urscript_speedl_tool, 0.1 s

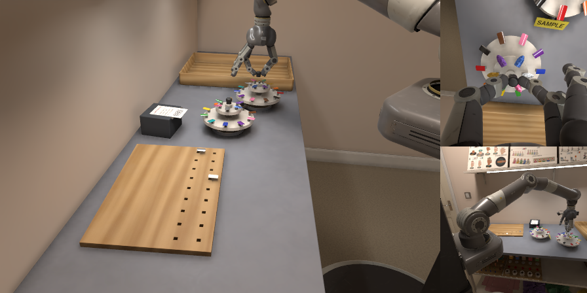R 161 424 1342, 0 100 -1, -100 0 7, 16, tips 0 -21 175, 30 98 176, 0 18 177, -30 99 175. Base. Camera 580, 1 50 87, 100 -2 0

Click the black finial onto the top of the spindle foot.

speedl(in_tool([-0.020, -0.010, 0.000, 0.02, -0.02, 0.08]), a=5)
rq_move(253)
set_thumb([0.000, 0.000, 0.000])
set_index([0.000, 0.000, 0.000])
set_middle([0.000, 0.000, 0.000])
set_ring([0.000, 0.000, 0.000])
set_base([0.000, 0.000, 0.00])
